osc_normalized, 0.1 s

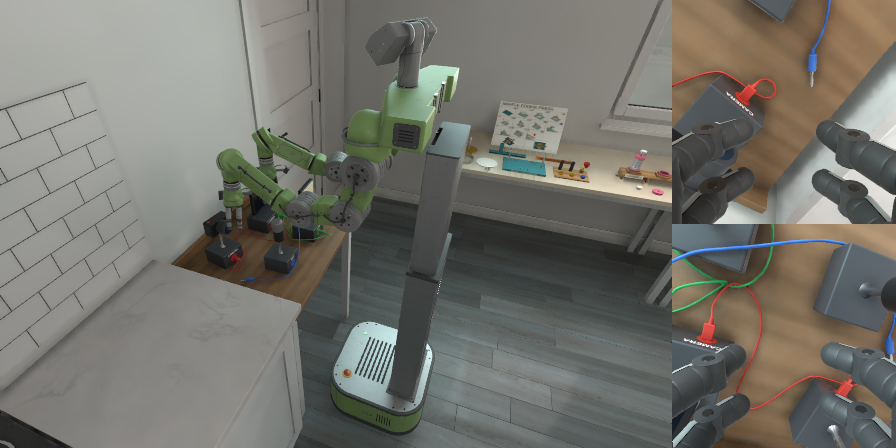R 570 -36 246, -7 10 -99, -38 92 12, 47, tips 18 -31 146, 18 31 146, -18 31 146, -18 -32 147. L 593 185 261, 6 7 -100, -57 82 2, 39, tips 19 28 147, 18 -27 147, -18 -27 147, -18 28 147. Base. Camera -211 1103 1111, 31 -74 -60, -92 -39 0

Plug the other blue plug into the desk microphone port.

[0.000, 0.000, 0.000, 0.000, 0.000, 0.000, 0.26, 0.000, 0.000, 0.000, 0.000, 0.000, 0.000, 0.000, 0.000, 0.000, 0.000, 0.000, 0.000, -0.029, 0.009, -0.072, -0.013, 0.019, 0.007, 0.37, 0.000, 0.000, 0.000, 0.000, 0.000, 0.000, 0.000, 0.000, 0.000, 0.000, 0.000, 0.000, 0.000, 0.000, 0.000]
